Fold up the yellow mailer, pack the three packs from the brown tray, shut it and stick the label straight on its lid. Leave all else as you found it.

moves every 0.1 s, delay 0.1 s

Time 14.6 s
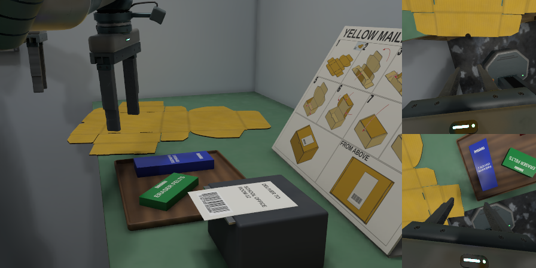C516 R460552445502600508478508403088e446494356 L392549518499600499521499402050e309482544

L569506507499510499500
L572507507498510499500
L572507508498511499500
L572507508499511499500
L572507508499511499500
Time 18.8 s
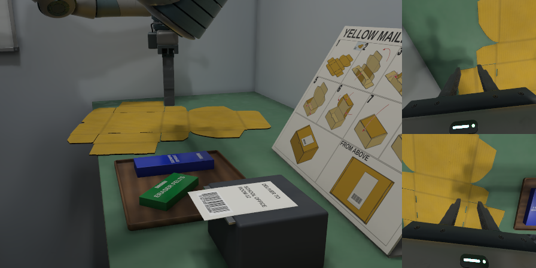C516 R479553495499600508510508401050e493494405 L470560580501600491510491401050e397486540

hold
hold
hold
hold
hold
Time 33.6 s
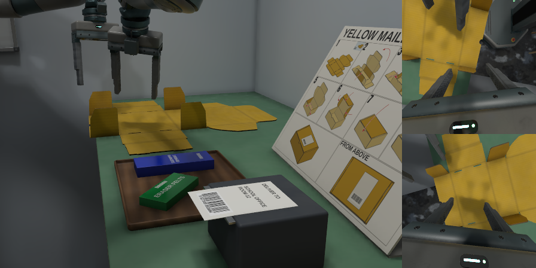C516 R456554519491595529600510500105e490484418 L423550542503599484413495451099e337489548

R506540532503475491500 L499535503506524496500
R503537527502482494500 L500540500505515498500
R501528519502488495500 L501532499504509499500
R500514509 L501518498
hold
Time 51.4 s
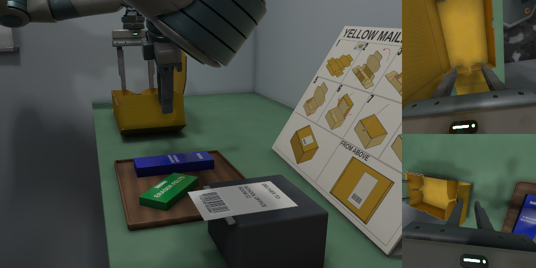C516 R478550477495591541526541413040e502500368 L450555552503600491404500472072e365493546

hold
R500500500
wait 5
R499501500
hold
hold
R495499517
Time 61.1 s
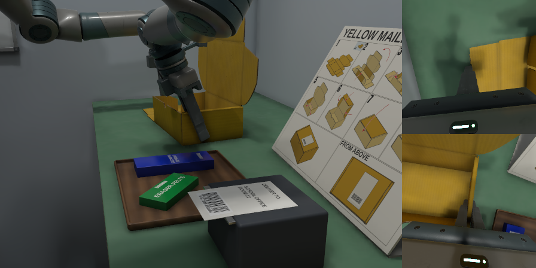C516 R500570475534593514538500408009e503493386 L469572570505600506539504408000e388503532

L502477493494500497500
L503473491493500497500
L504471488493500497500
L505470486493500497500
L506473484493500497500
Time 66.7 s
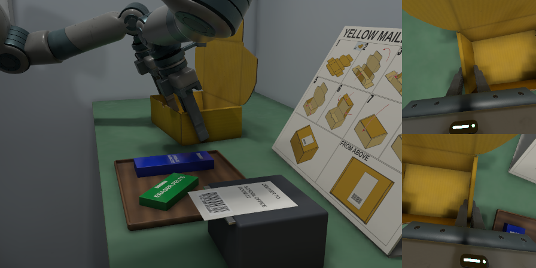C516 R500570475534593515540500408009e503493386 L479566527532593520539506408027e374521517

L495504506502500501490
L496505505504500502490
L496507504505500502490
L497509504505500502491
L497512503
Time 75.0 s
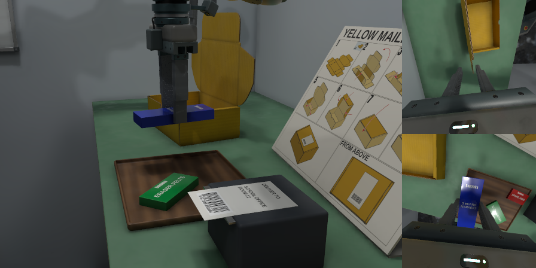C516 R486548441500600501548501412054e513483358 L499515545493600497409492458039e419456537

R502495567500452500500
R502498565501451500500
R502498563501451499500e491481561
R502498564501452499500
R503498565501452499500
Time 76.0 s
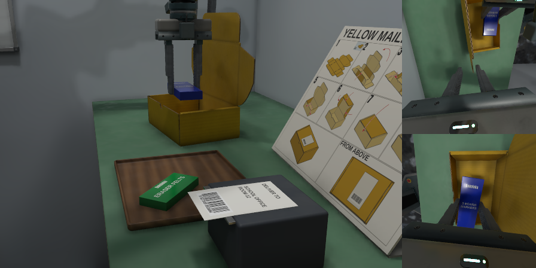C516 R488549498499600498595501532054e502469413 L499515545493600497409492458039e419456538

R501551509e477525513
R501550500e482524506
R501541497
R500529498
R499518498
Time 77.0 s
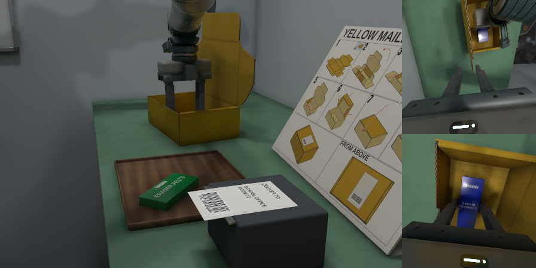C516 R489572502500600500591500542066e491480420 L499515545493600497409492458039e419456538

R499497499
R499490498
R499480498
R500462498
R500447498
R500435494500501500500e521467494
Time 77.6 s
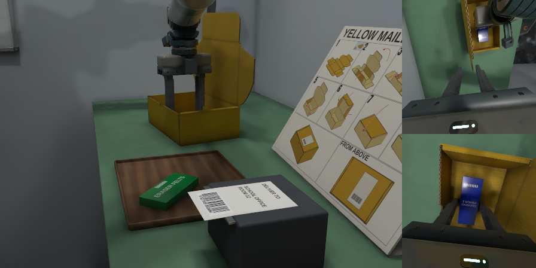C516 R489567502500600500591500542066e493478419 L499515545493600497409492458039e419456538

R499436484500504500500e525467487
R498455462500509500500
R498479440499515500506
R498499423499518501500
R498507418499520501500
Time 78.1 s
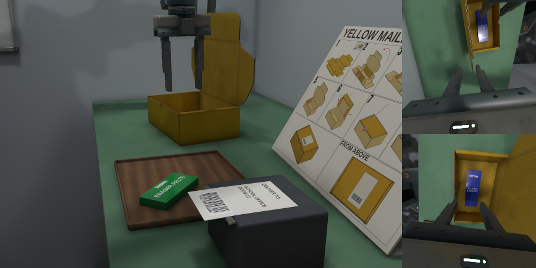C516 R488545492501600501594499533067e505468408 L499515545493600497409492458039e419456538

R498510417499521501500
R497510418499521501500
R497511418499521501500e514510427
R497511418499521501500
R497511418499521501500
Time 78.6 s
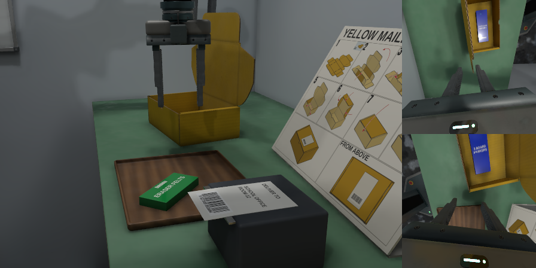C516 R488548457500600501600499503072e515473377 L499515545493600497409492458039e419456537

R497510418499521501500
R497510418499520500500
R497510420499520500500
R497509427499518500500
R497507438500515500500
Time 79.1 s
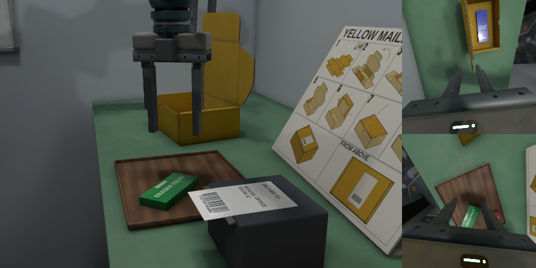C516 R487553422500600500596500473072e516476342 L499515545493600497409492458039e419456537

R498505454500511500500
R498503469499507501500e495492472
R499501484499504501500e498495488
Re501496497
hold
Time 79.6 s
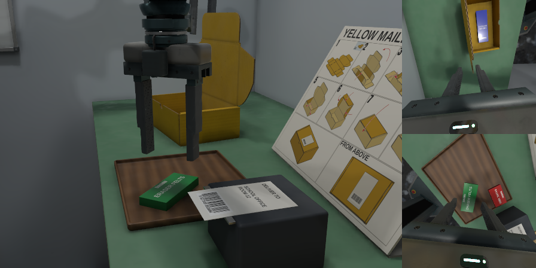C516 R487555402500600500590500457072e512474322 L499515545493600497409492458039e419456537

hold
hold
R498505500
R498511500
R498522500
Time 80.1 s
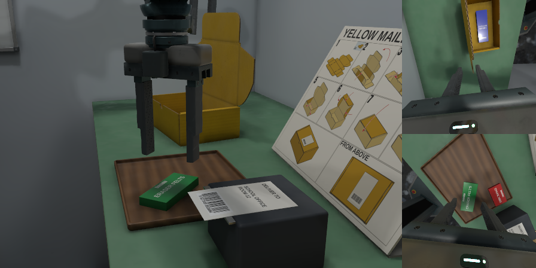C516 R487556402499600500590500457072e512474322 L499515545493600497409492458039e419456537

R498529500
R499532500
R499530500
R500522500
R499515500
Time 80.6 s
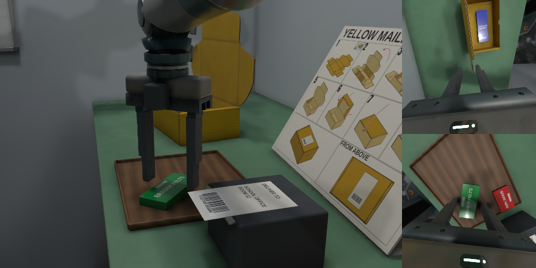C516 R487568402499600500590501457072e510479323 L499515545493600497409492458039e419456537

R499507500
hold
hold
hold
R499499500500500499474
hold
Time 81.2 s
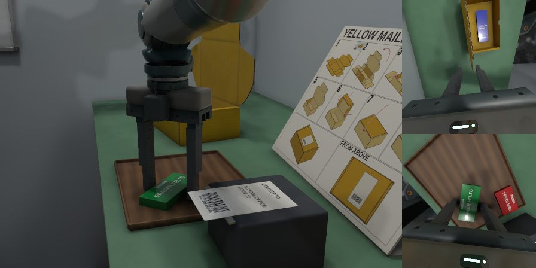C516 R487571402499600500590500457072e509481323 L499515545493600497409492458039e419456537

hold
R499499500500500500500
hold
hold
R499493500
R499485500
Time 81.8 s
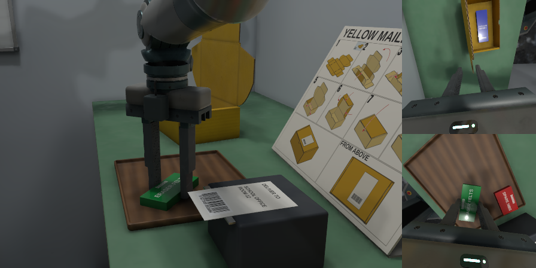C516 R487571402500600500590500457048e509481323 L499515545493600497409492458039e419456537

R499470500
R499456501
R499446511500497500500e514476510
R499445523500494500500e517477525
R500457543500489500500
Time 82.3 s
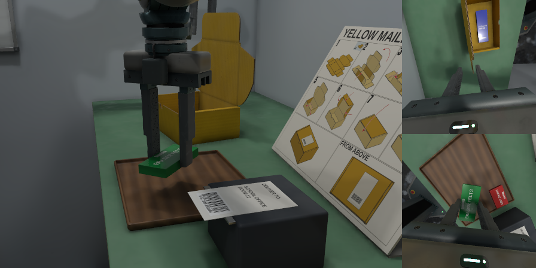C516 R487556404500600500591500458048e511476323 L499514545493600497409492458039e419456537

R501472560500485500500
R500486572499482500500
R500494577499481500500
R500498579500480500500
R501499579501480500500e498499578
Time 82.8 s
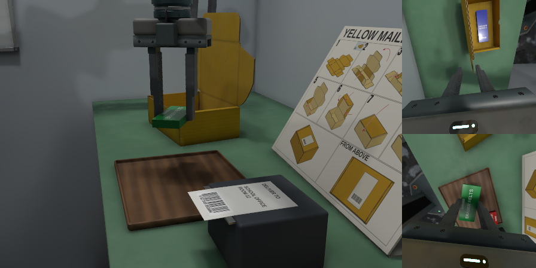C516 R487546431500600499598500481048e518473349 L499515545493600497409492458039e419456537

R500499579501480500500e495495575
R501498579501480499500
R501499579501479499500
R501499579501479499500
R501499579501480500500
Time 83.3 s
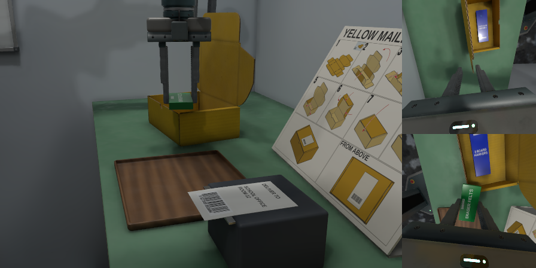C516 R488546466500600499599501512048e515471383 L499515545493600497409492458039e419456537

R501500577501481500500
R501505572501482499500
R501513563502484499500
R502528543502489499500
R502542523502494499500e474518524
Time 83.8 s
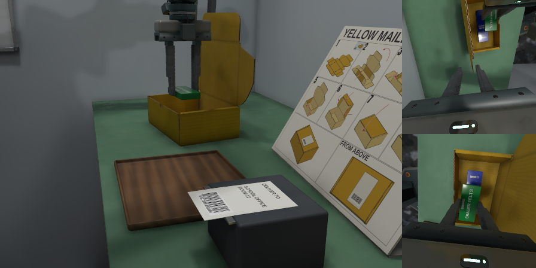C516 R488549498499600499592501538048e502469413 L499515545493600497409492458039e419456538

R502545507e481521511
R501540500e486519505
R501528497
R500518497
R500508498
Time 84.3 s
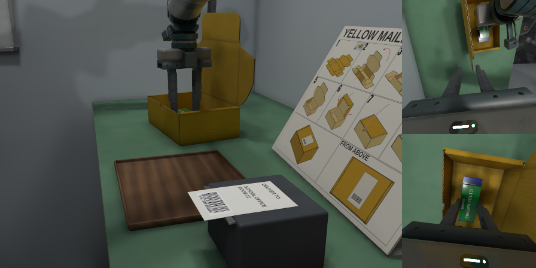C516 R489565502500600500591500542048e494476419 L499515545493600497409492458039e419456537

R499503499500500500513
hold
hold
hold
R500497498
R500490498
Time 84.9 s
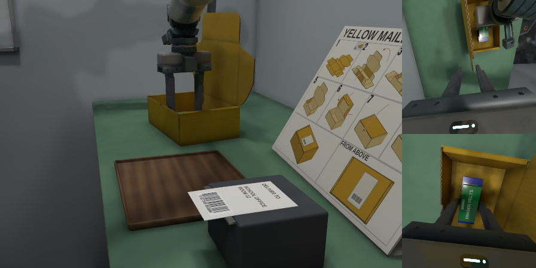C516 R488567502500600499591500542061e493478419 L499515545493600497409492458039e419456537

R500480498
R499462499
R500447496
R504444482500501500500
R508453464500502500500e532477468
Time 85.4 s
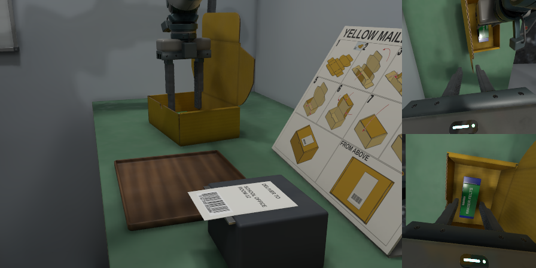C516 R488556502500600500591500542061e496473418 L499515545493600497409492458039e419456537

R513474443500504500500
R516491429500505500506
R518505420499505501500
R518509418499505501500
R517510418499505501500e522505425
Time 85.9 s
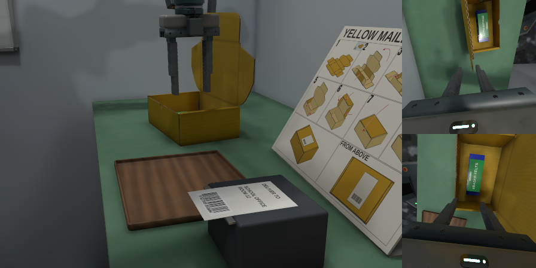C516 R494545479501600501593499537067e511468396 L499515545493600497409492458039e419456537

R517510418499505501500e518501424
R517509419499505501500
R517510418499505501500
R517509419500505500500
R518509420500506500500
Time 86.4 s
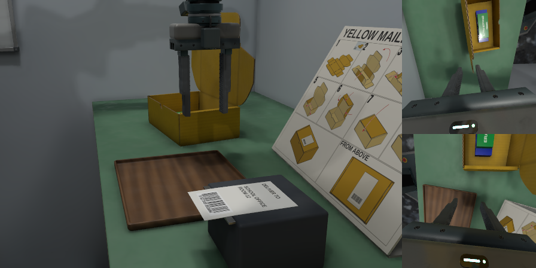C516 R502549444500600500595500530067e519469362 L499515545493600497409492458039e419456538

R517509420499506500500
R517509421499505500500e490490426
R515508428499504500500e488488434
R513506438500504500500e487487444
R509504454
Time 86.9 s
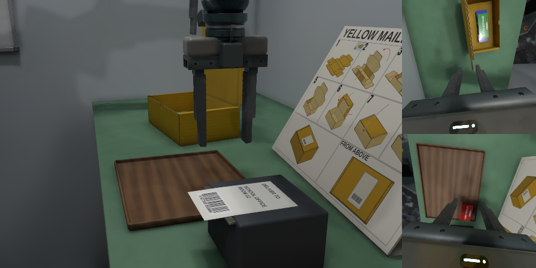C516 R510554410500600500598500522067e516466327 L499515545493600497409492458039e419456537

R506503469499502500500
R502501484
hold
R499499499
hold
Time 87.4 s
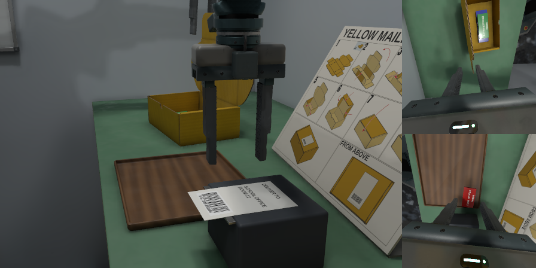C516 R513555397500600500598500519067e513463315 L499515545493600497409492458039e419456537

hold
R499504500
R498511500
R498521500
R498529500
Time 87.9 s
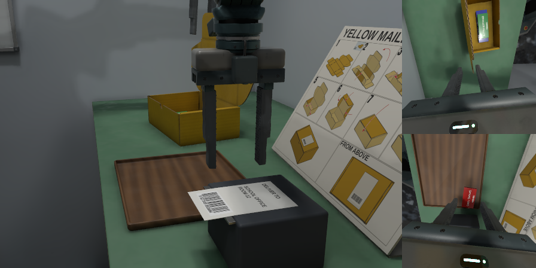C516 R513558396500600500598500519067e513464315 L499515545493600497409492458039e419456537

R498532500
R498530499
R499522500
R499515500
hold
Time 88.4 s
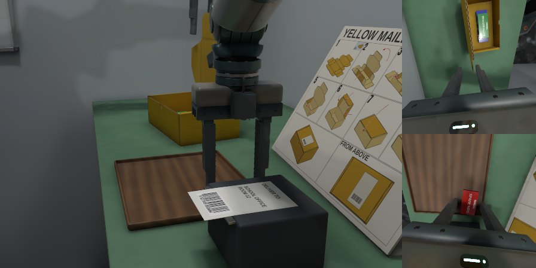C516 R513570396500600500598500519067e511470318 L499515545493600497409492458039e419456537

hold
R499504500500501501474
hold
hold
hold
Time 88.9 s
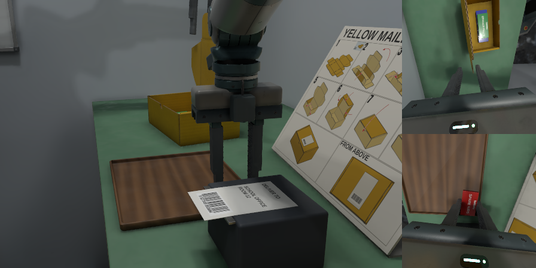C516 R513570397501600500598499519044e511470318 L499515545493600497409492458039e419456537

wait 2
R497497498
R497488498
R498471499
R498454502
R496445512500499500500e510476505
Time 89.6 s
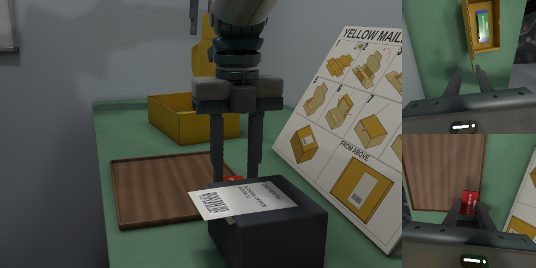C516 R513565397500600500598500518044e511469317 L499515545493600497409492458039e419456537

R492445525500498500500
R488457545500497500500
R485473561499496501500
R482487573499495501500
R482495578500495500500
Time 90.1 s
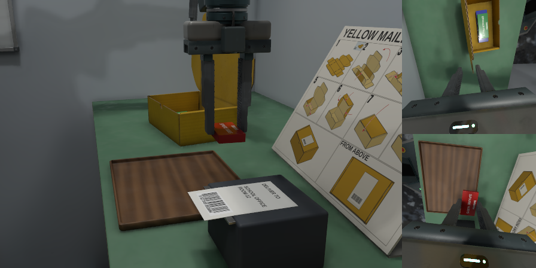C516 R509547413500600500598500522044e517463326 L499515545493600497409492458039e419456537

R480498579500495500500e507511583
R480499579500495499500e502508583
R480498579500494499500e497506583
R481499579501494499500e491506581
R481499579501495500500e486505579
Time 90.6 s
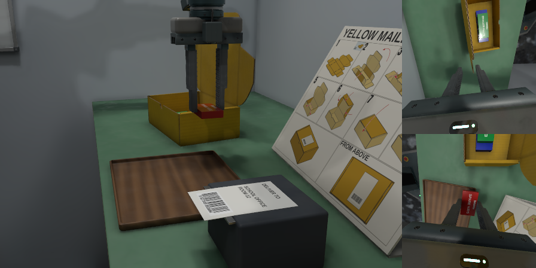C516 R501546447500600499595500530044e520467362 L499515545493600497409492458039e419456537

R481499578501495500500
R481499578501495500500
R481499578501495499500
R482499577501495499500
R483503572501495499500
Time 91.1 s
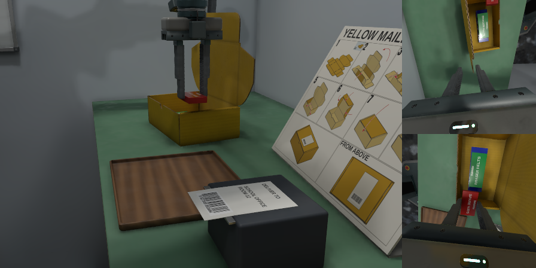C516 R493546482499600499593501537044e511468396 L499515545493600497409492458039e419456538

R487517556
R491531537502497499500e469513538
R496539517
R500537505
R501528499501500500500
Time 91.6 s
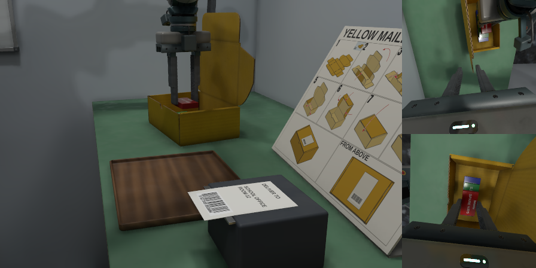C516 R488556502500600499591500542044e497471418 L499515545493600497409492458039e419456538

R501518498
R500509499
R499504498500500500512
hold
hold
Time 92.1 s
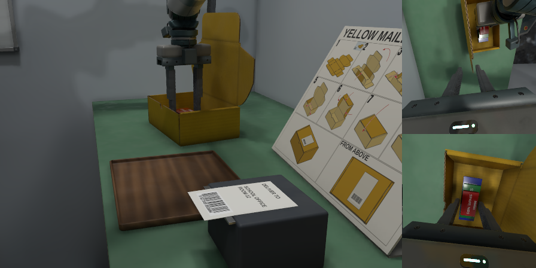C516 R488563502500600499591501542056e494476419 L499515545493600497409493458039e419456537

hold
R500497498
R500491498
R500482499
R500466499
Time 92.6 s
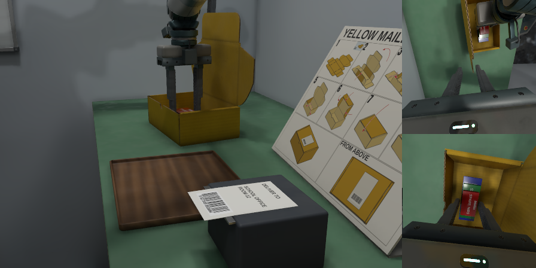C516 R488562502500600499591501542056e494476419 L499515545493600497409492458039e419456538

R501451497
R507441489e521468490
R514438479500500501500
R524442467
R530447458499500503484
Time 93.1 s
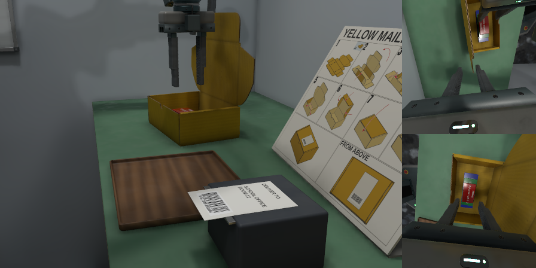C516 R492540498500600500591500542056e502465415 L499515545493600497409492458039e419456538

R534451452
R537453452498500503500
R542456458
R548461468
R550473485499500501500e507481491
